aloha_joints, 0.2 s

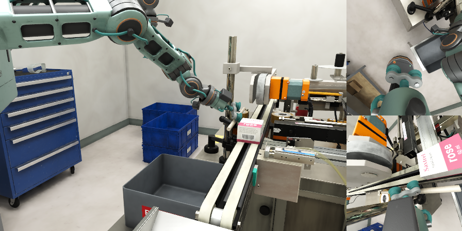R joints 100 -3 39 56 43 25 31, 810 -128 272, 83 -23 -51, -51 -70 -50, 40. L joints 144 -5 29 88 23 -56 7, 562 66 450, 0 0 -100, 0 -100 0, 40. Torso joints 701. Camera 307 -840 499, 34 90 -27, 93 -36 -1
[2.514, -0.085, 0.505, 1.537, 0.406, -0.969, 0.124, 1.00, 1.739, -0.059, 0.680, 0.982, 0.746, 0.430, 0.533, 1.00, 0.701]

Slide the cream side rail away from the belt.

[2.515, -0.086, 0.506, 1.538, 0.406, -0.969, 0.125, 1.00, 1.781, -0.037, 0.707, 1.013, 0.760, 0.387, 0.537, 1.00, 0.701]
